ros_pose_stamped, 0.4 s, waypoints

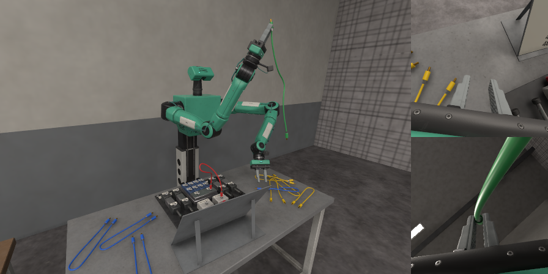R 726 -40 925, 32 30 90, -53 84 -10, 12. L 689 64 136, 54 -33 -78, -52 -86 0, 32. Base. Camera 1347 -788 706, -79 53 -29, 56 83 1
right_pose: {position: {x: 0.7256, y: -0.0398, z: 0.9246}, orientation: {x: -0.106, y: 0.200, z: 0.259, w: 0.939}}
right_gripper: {position: 0.0123}
left_pose: {position: {x: 0.6886, y: 0.0639, z: 0.1358}, orientation: {x: 0.908, y: -0.252, z: 0.322, w: 0.092}}
left_gripper: {position: 0.0320}
base: {forward: 0.0000, left: 0.0000, turn_left: 0.000}

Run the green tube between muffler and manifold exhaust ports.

right_pose: {position: {x: 0.7256, y: -0.0399, z: 0.9248}, orientation: {x: -0.107, y: 0.200, z: 0.259, w: 0.939}}
right_gripper: {position: 0.0000}
left_pose: {position: {x: 0.6887, y: 0.0639, z: 0.1358}, orientation: {x: 0.908, y: -0.252, z: 0.322, w: 0.092}}
base: {forward: -0.0001, left: 0.0002, turn_left: 0.000}
